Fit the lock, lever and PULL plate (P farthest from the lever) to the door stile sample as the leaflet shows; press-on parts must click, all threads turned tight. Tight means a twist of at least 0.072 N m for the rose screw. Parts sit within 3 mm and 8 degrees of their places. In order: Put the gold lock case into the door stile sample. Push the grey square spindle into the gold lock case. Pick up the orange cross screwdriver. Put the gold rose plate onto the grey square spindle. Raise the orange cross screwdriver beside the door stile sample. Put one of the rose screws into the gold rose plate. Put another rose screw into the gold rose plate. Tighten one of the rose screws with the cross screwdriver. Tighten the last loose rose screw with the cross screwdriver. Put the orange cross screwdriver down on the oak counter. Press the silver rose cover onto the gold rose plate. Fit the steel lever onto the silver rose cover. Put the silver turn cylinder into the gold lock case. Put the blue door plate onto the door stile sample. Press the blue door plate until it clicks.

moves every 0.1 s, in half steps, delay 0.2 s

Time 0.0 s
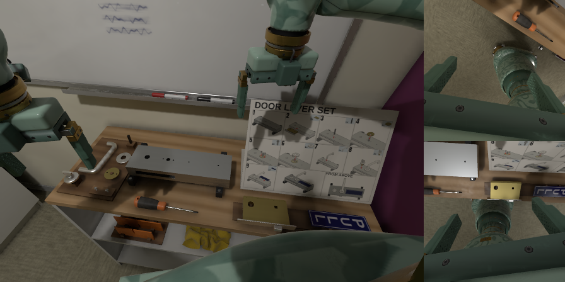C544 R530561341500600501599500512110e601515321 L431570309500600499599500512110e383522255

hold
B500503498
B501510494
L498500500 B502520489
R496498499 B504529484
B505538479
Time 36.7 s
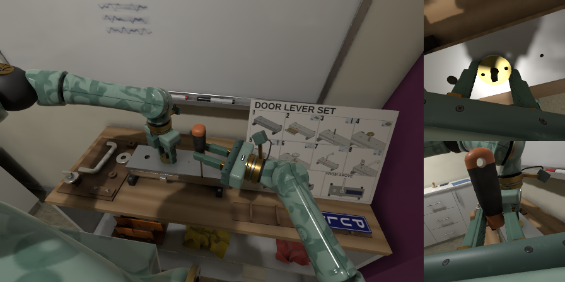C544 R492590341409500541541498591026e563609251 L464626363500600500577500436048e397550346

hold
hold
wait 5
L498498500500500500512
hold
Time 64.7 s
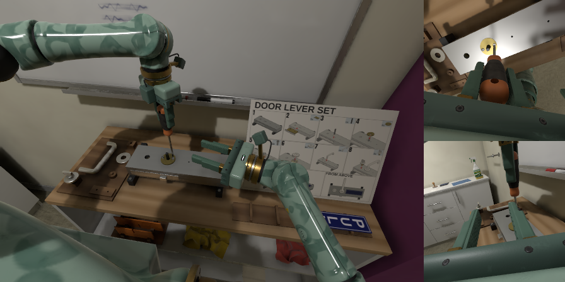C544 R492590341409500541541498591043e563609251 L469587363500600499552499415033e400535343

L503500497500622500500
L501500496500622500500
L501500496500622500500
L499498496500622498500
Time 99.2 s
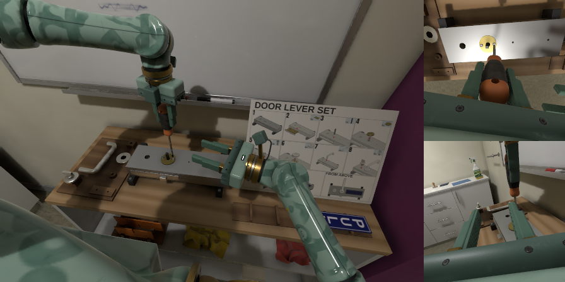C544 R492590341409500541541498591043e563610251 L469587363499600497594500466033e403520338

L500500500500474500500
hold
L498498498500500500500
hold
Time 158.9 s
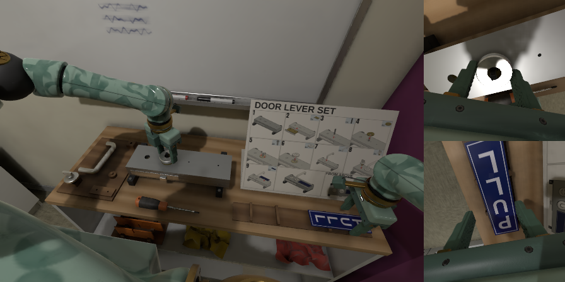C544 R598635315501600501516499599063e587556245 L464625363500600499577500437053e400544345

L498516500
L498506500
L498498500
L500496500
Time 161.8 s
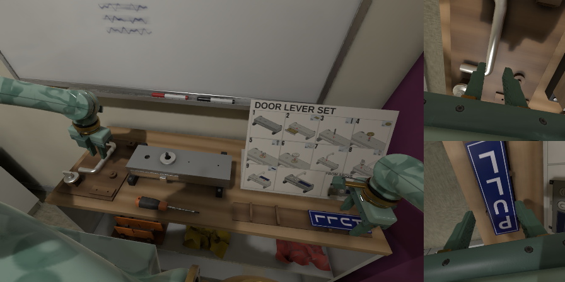C544 R598635315501600501516499599063e587557245 L402631369484599503596516479027e355541337

hold
hold
hold
L498508498500498500500
L495518495502496500500
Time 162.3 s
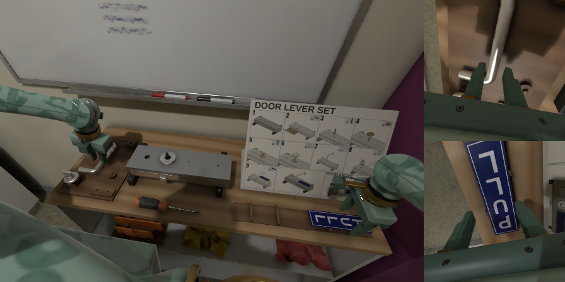C544 R598635315501600501516499599063e587556245 L400636369484599503596517479027e354546337

L495522497
L496520499
L496518499
L496516499
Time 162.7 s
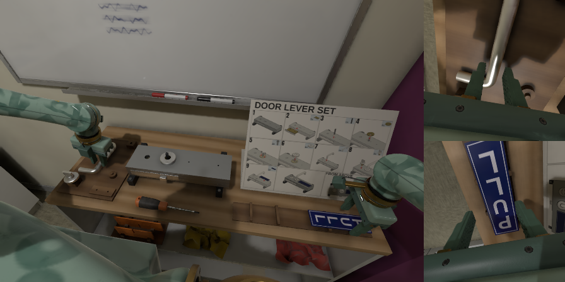C544 R598635315501600501516499599063e587557245 L399639369483599504597517481027e354548337

hold
L500502500
hold
L500498500500500500473
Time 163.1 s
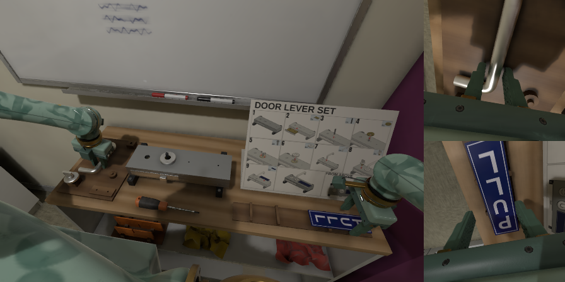C544 R598635315501600501516499599063e587557245 L399642369483599503597517481027e354550337

hold
hold
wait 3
L500478498
L500452498
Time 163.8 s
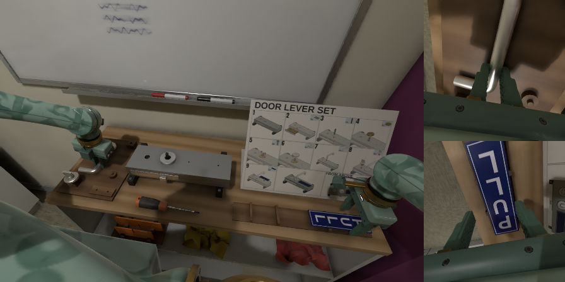C544 R598635315501600501516499599063e587557245 L399642369483599503597517481018e354550338

L506422499499500496500
L514406501498500489500
L540410502496500472500
L567426504493500456500
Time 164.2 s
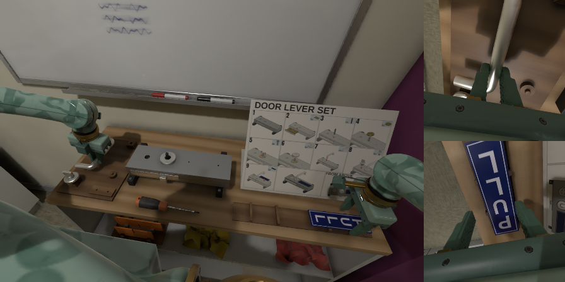C544 R598635315501600501516499599063e587557245 L400631369486599503597515481018e351542335

L583450505490498443500
L589464505491498439500
L587472506491498437500
L587472506491498437500
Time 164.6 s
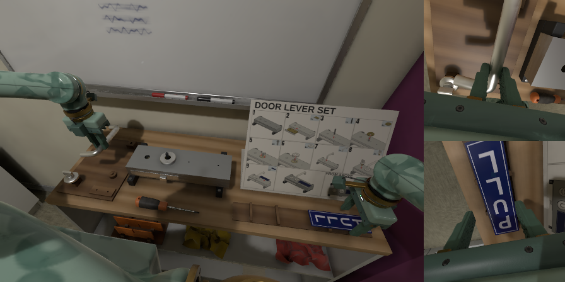C544 R598635315501600501516499599063e587557245 L412618369513599497597487481018e347542333

L587470506491498437500
L587468506491498437500e502550500
L586466508491498437500
L584466508491496437500
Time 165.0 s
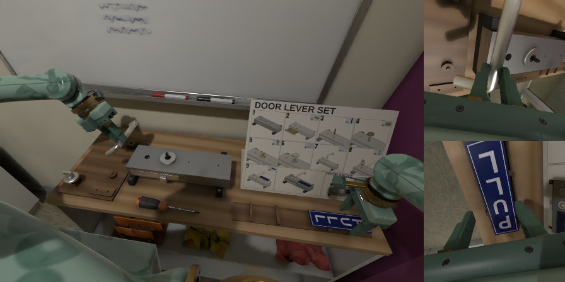C544 R598635315501600501516499599063e587556245 L433611370559580489579440486018e345554332

L584466508491496437500e520594500
L582466507491498437500e534614495
L579474505492498443500e547616492
L573484503492496453500e557604490
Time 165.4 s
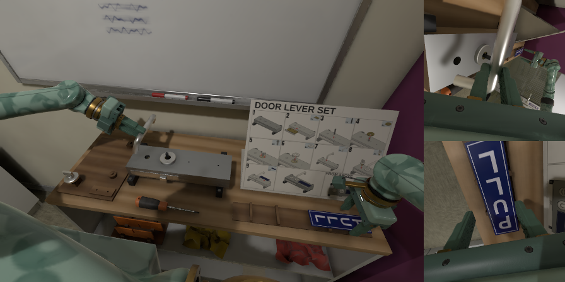C544 R598635315501600501516499599063e587556245 L448604372585550486549413492018e348566332

L562500499494498470500e553580491
L548512496e542554493
L526510495501498496500e523526497
hold
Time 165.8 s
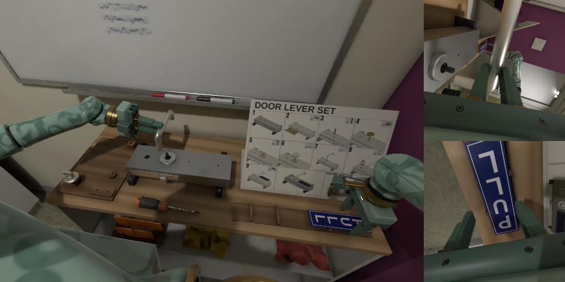C544 R598635315501600501516499599063e587556245 L464601372597519484519402498018e358587331

hold
hold
hold
hold
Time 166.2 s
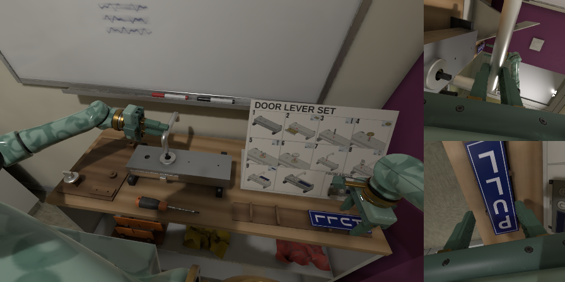C544 R598635315501600501516499599063e587556245 L467602372597517485517402498018e361590330

L500502498
L498506500502502498500
L498510500e508516493
L500510498e508518493
L500510498e508516493
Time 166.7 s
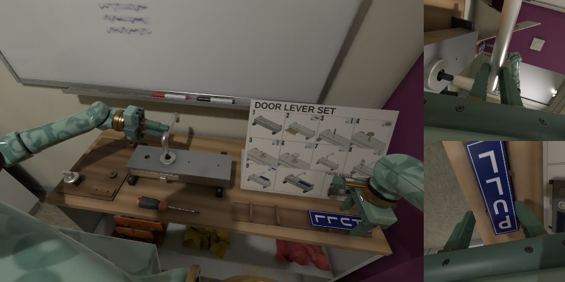C544 R598635315501600501516499599063e587556245 L467603372597517485517402497018e361591330

L500508498e508514493
L500508498e508514493
L500506498
hold
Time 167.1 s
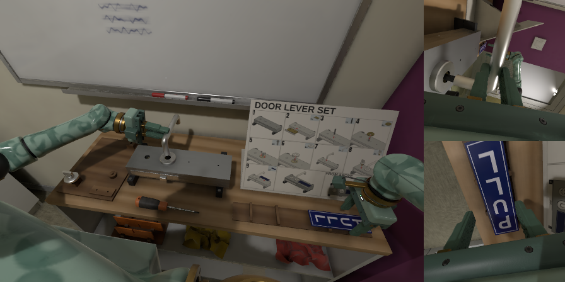C544 R598635315501600501516499599063e587556245 L467606372597517484517401497018e363594328

L500498500
hold
L500500500
L498512498e508514493
L498524498e513526486
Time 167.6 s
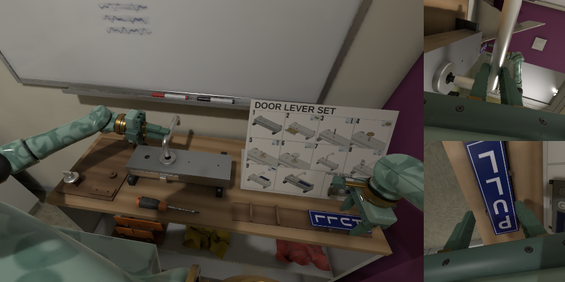C544 R598635315501600501516499599063e587556245 L467607372597517485517401497018e364595328

L500528498504500501500
L500526498506500501500
L501522496508500502500
L501528494509500504500
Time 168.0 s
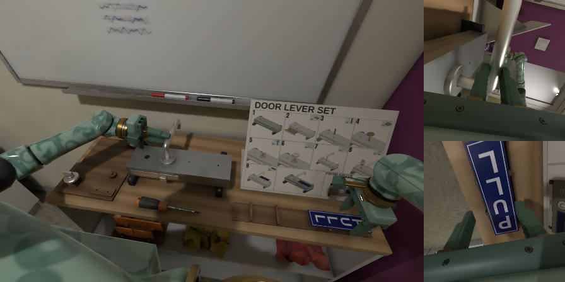C544 R598635315501600501516499599063e587556245 L467611371597517485517402496018e365599326

hold
hold
L498518498503502507500
L498510498499502506500
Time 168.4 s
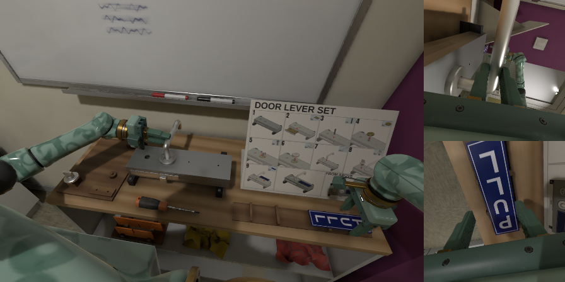C544 R598635314501600501516499599063e587556245 L467611371598515486515401494018e366600325

L498502500497502503500
L498496500
L498496500498500502500
hold
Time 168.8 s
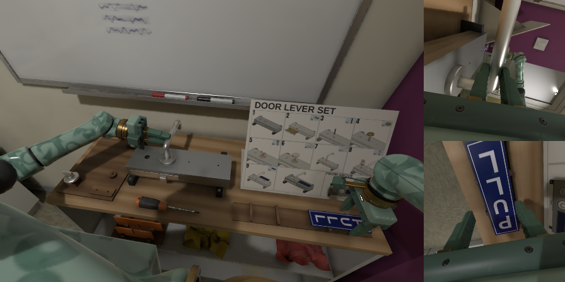C544 R598635315501600501516499599063e587557245 L467611371597516485516401496018e366600325

L498496500500500500500
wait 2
L498496500500500500514
hold
L498498500
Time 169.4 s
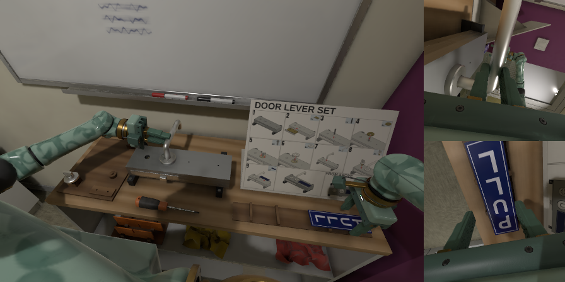C544 R598635315501600501516499599063e587556245 L467611371597517485516401497018e366599326

hold
L496500499
L477496501
L453494502502504502500
L432496494512514509500
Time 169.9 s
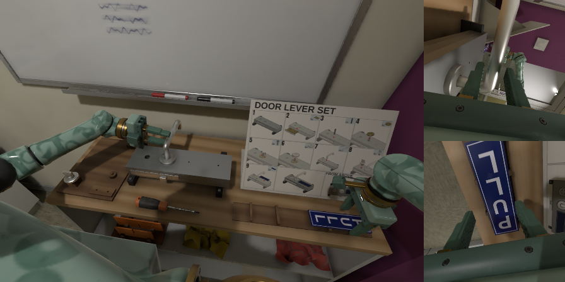C544 R598635315501600501516499599063e587556245 L467611372597517485516401497032e365599326

L422502483523524517497
L421508475532532523500
L425514468535540528500
L425516468539542529500
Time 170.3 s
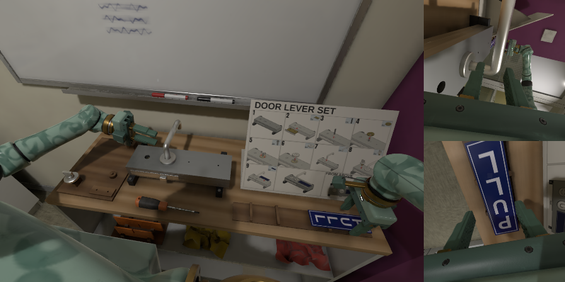C544 R598635315501600501516499599063e587556245 L454610371594524478522403486029e358595325

L423516467539542529500
L421516467538542531500
L422514471538542531497
L424514474538542531500
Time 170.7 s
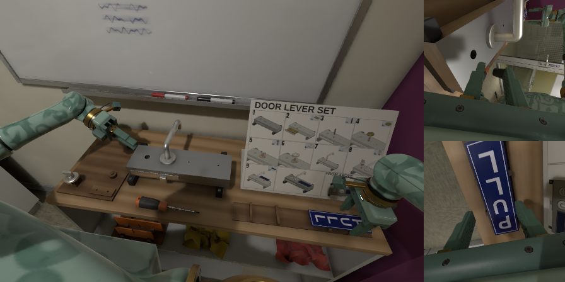C544 R598635315501600501516499599063e587556245 L435614364576553463531419450029e350585326

L422514473538542531500
L420516473538542531500
L420514475538542531497
L421512477538542531500
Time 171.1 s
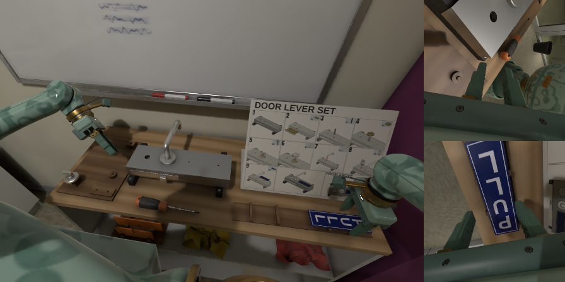C544 R598635315501600501516499599063e587556245 L421616359555574462528441424026e345580325

L421512477538542531500
L421510479538542531500
L422510481537542528500
L428508483535538526500
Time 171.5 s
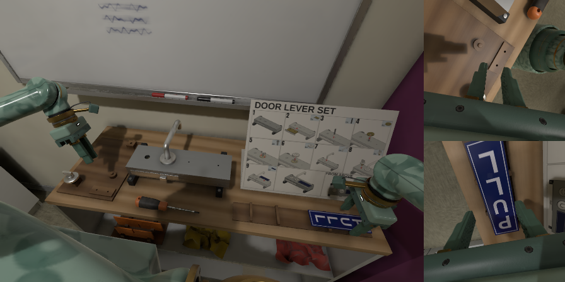C544 R598635315501600501516499599063e587556245 L405619355527593474511470405023e337575321

L436510484529532525497
L450516485519522516500
L468520489510512508500
L483514494
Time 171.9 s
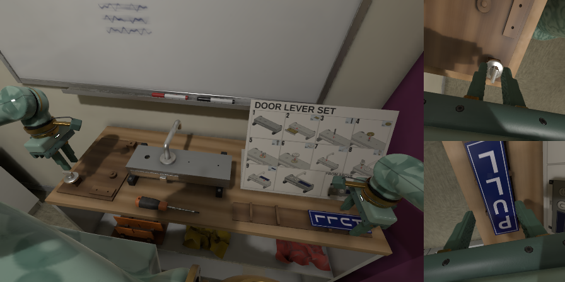C544 R598635315501600501516499599063e587556245 L389621352504600495487495401020e328572312

hold
hold
hold
hold
